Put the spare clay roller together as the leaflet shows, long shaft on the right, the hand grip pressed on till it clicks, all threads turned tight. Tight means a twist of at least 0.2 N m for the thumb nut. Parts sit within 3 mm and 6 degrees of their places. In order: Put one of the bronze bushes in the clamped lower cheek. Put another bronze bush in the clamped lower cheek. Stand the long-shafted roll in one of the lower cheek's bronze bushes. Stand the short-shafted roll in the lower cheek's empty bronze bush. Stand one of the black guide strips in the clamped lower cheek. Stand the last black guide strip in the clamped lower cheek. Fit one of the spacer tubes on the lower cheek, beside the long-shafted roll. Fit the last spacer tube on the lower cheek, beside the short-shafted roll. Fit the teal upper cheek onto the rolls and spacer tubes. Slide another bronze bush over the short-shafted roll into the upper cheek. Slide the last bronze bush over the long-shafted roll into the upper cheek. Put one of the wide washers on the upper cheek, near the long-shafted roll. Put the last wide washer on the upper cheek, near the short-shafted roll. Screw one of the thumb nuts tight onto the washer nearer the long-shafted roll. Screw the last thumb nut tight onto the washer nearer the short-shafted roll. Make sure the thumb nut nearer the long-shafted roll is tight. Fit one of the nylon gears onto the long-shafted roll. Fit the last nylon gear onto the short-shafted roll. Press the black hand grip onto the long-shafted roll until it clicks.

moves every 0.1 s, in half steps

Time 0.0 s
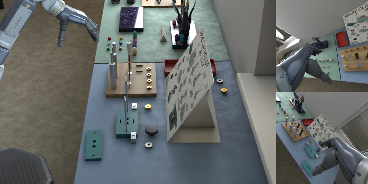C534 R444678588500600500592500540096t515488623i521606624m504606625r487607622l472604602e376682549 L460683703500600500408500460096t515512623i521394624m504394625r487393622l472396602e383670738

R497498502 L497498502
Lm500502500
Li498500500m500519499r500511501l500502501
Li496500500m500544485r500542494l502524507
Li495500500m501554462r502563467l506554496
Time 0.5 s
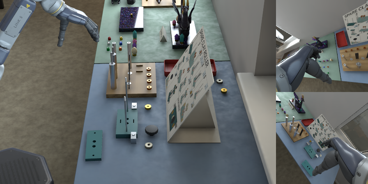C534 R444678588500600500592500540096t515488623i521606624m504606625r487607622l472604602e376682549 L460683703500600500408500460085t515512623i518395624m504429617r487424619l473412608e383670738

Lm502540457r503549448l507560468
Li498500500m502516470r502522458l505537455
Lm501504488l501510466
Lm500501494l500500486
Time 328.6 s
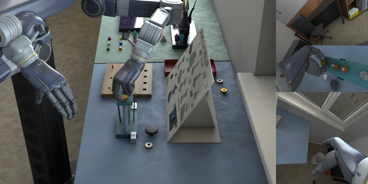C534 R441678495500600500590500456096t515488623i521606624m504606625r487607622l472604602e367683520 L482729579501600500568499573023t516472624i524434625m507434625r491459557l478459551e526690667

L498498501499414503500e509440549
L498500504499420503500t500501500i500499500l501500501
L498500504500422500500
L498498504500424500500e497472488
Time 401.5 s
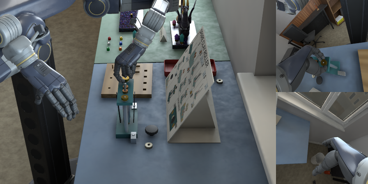C534 R441678495500600500590500456096t515488623i521606624m504606625r487607622l472604602e367683520 L483730610500600500585500553023t516471624i523433625m507433625r490460566l479461559e525689695

L499500503500504500500t501487496i499509498m499508498r500499499l500500499
L499498503500524500500t503473489i498516495m499515494r500500497l500500497
L499498503499546498500t504464483i497521493m499519492e507506458
L498498501500556500500r500500497l501500497
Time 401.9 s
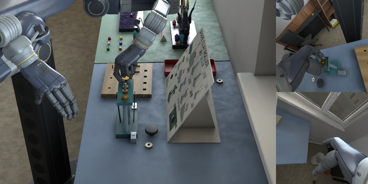C534 R441678495500600500590500456096t515488623i521606624m504606625r487607622l472604602e367683520 L483730610500600500593500537017t516468623i523435625m505437624r490460563l479461557e526690691

L498498501500556500500i498520493m500517492r500500497e507500442
L499498503500556500500t501466484i498520492m501515493r500500497l501499498
L498498504500558500500t498466484r500500497l500500498e503492444
L499498506500558500500
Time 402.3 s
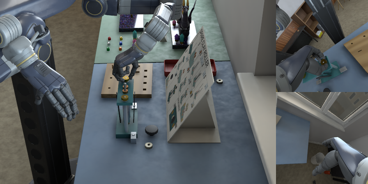C534 R441678495500600500590500456096t515488623i521606624m504606625r487607622l472604602e367683520 L483730610499600500600501495014t523467623i524435625m505440624r490460560l479460554e527690678

L500498507500554500500t494467484i497522492m501512494r500499497l500500498
L500498507500534500500
Lt490469484l500499498
hold
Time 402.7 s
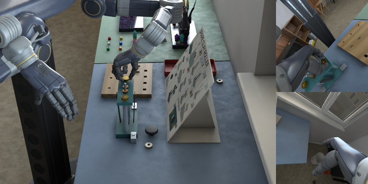C534 R441678495500600500590500456096t515488623i521606624m504606625r487607622l472604602e367683520 L483730609499600500595501470013t526465623i524434626m504440624r490459557l479460552e526690671

L498498508501502497500t488469484r500499499l500499499
hold
Lt486469484i497522491r500499499l500499500
L498498504500500500500
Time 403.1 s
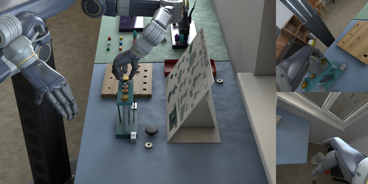C534 R441678495500600500590500456096t515488623i521606624m504606625r487607622l472604602e367683520 L482730610500600500595500469013t525465623i524435625m504440624r490458556l478459551e526689670

Lt485469484r499498499
hold
hold
L499500503500500500500i496520492
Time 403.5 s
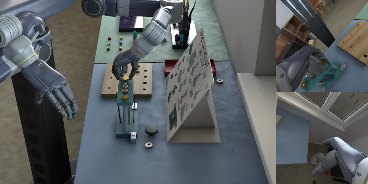C534 R441678495500600500590500456096t515488623i521606624m504606625r487607622l472604602e367683520 L483730610499600500595501470014t523466623i525435625m505439624r490457556l478458551e526690670

hold
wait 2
Lt489469485i496519493
Lt494485494i498509497m501506497
Lt500501500i500499500m500500501
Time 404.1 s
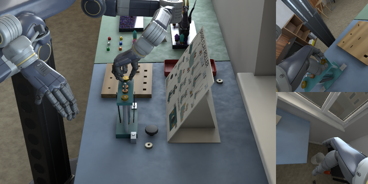C534 R441678495500600500590500456096t515488623i521606624m504606625r487607622l472604602e367683520 L483730610499600500596501471015t524466623i525434625m505439624r490457556l478458551e526690670

Lt500502500i500499500m500498500
L498498504t499503500i500498500m500497500
Lt498503500i500497500m500496500
Lm500497500
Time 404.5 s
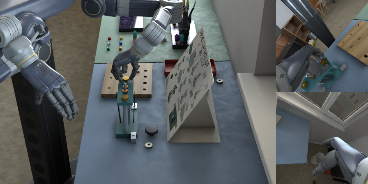C534 R441678495500600500590500456096t515488623i521606624m504606625r487607622l472604602e367683520 L482730610499600500595501470022t523470623i526431625m504435624r490457556l478458551e526690670

Lt499502500i500499500m500498500
Lt499501500i500501500m500499500
Lt496503501i499501500r500501502l500500502
Lt495503501m501498501r500502506l501502505
Lt495503501m502498501r500501504l500501503
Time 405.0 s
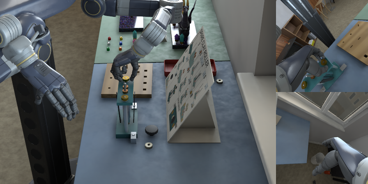C534 R441678495500600500590500456096t515488623i521606624m504606625r487607622l472604602e367683520 L482730610499600500595501470026t519473624i525431625m505433625r490458560l478460554e526690670

L499500503t496502501i499500500r501503504l501502505
Lt497500500i499501500r500501505
L500500504499478498500r500500502l500500503
L500498507499440498500r500500502l500500502e504502563
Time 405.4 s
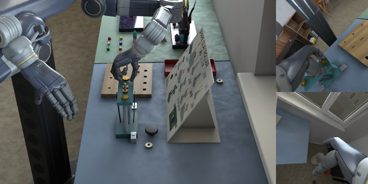C534 R441678495500600500590500456096t515488623i521606624m504606625r487607622l472604602e367683520 L482730610500600500598500482027t515474624i524432625m506432625r490460564l478460558e526690672

L499498510500416500500r500500502
L500498507500410500500e495502592
L499498503498432501500
L498500501499470503500
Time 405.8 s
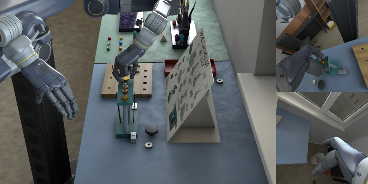C534 R441678495500600500590500456096t515488623i521606624m504606625r487607622l472604602e367683520 L483730611500600500593500537027t515474624i524432625m506432625r490460566l478461559e526690690

L498500501
L498500501500500500500
hold
hold
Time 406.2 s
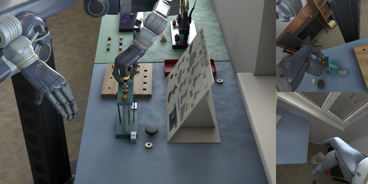C534 R441678495500600500590500456096t515488623i521606624m504606625r487607622l472604602e367683520 L482730610500600500593500538027t515474624i524432625m506432625r490460566l478461559e526691691

hold
Lt500496500i500505500m500505500
L499498503
Li500505500m500505500
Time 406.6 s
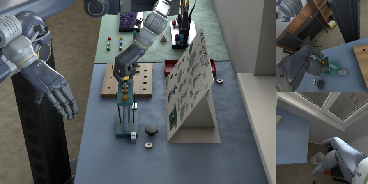C534 R441678495500600500590500456096t515488623i521606624m504606625r487607622l472604602e367683520 L482730610499600500593501537021t515472624i524435626m506435626r490460566l478461559e526691691

Lt499500500i500502499m500501499
L500500504t501484495i498509497m500508496r500500499l501500499
Lt503470488i497516494m499515493r500500497l501500497
Lt505463482i497520492m499519491
Li497520492r500500497l501500497
L499498503500504500500t506465483i497521492m499519491r500500497
